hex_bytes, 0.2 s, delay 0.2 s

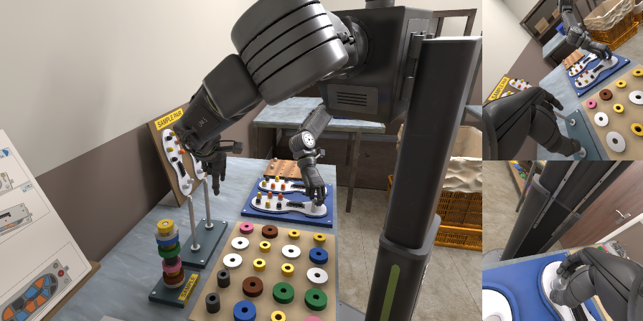R 235 529 856, -1 100 0, 27 0 -96, 27, tips 12 19 105, 20 59 106, 5 59 105, -8 33 55, -18 33 50. L -63 334 631, 0 100 0, -14 0 -99, 38, tips 13 -5 104, 12 -73 105, 5 -36 63, -9 -33 55, -18 -33 50. Base. Camera 572, -1 40 92, 100 3 0

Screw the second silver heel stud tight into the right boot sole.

7FB7FF80380180432BCA87FE84B8008007B48008017AF7FE8008008008008008007FA7FF80280080080088F800800800800800800800800800800800800800800800800800800
